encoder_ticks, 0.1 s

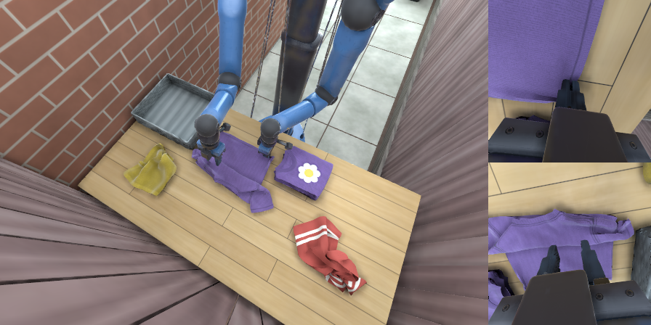R joints -20 24 94 -2 -113 17, 551 -55 141, 9 -1 -100, 3 -100 1, 35. L joints -22 -7 111 0 -104 -68, 366 100 20, 0 0 -100, -100 -1 0, 2. Torso joints 702. Base. Camera 816 274 977, -34 -23 -91, -51 86 -3
1823,2320,3114,2023,762,2243,35,1796,1967,3314,2046,862,1279,2,702,0,0,2048

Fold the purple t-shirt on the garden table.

1824,2351,3078,2025,768,2158,35,1796,1967,3314,2046,862,1279,4,702,0,0,2048
